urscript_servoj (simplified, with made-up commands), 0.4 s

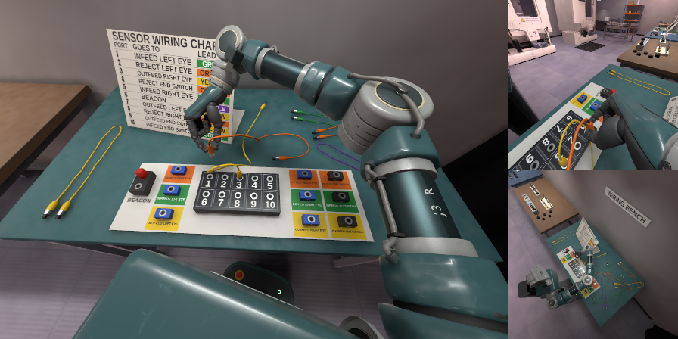R joints 94 -9 -89 63 142 -90 -39, 354 224 140, -47 -31 -83, -56 83 0, 2, tips 14 34 124, 16 59 126, 7 45 63, -10 42 56, -22 42 51. Torso joints 618. Base. Head 19 56. Camera 120 24 467, 52 18 -83, 33 -94 0
servoj([1.6375, -0.1507, -1.5521, 1.1035, 2.4755, -1.5757, -0.6822])
rq_move(249)
set_thumb([0.014, 0.034, 0.124])
set_index([0.016, 0.059, 0.126])
set_middle([0.007, 0.045, 0.063])
set_ring([-0.010, 0.042, 0.056])
set_little([-0.022, 0.042, 0.051])
set_torso([0.618])
set_base([0.000, 0.000, 0.0000])
set_head([0.3340, 0.9842])

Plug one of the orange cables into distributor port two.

servoj([1.5658, -0.1401, -1.5696, 1.1219, 2.4537, -1.5453, -0.6477])
rq_move(255)
set_thumb([0.016, 0.047, 0.120])
set_index([0.018, 0.046, 0.122])
set_ring([-0.010, 0.043, 0.056])
set_little([-0.021, 0.041, 0.051])
set_base([0.000, 0.000, -0.0001])
